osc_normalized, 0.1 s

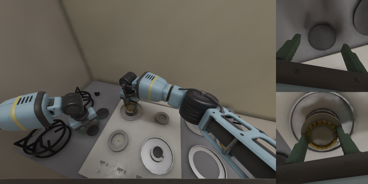R 550 47 62, 1 0 -100, -38 -92 0, 60. L 414 265 45, 0 0 -100, 65 -76 0, 85. Base. Head 0 44. Camera 168 0 552, 73 0 -69, 0 -100 0

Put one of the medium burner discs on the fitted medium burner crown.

[-0.001, 0.001, -0.029, 0.000, 0.000, 0.000, 0.15, -0.002, 0.001, -0.059, 0.000, 0.000, 0.000, -0.55, 0.000, 0.000, 0.000, 0.000, 0.000]
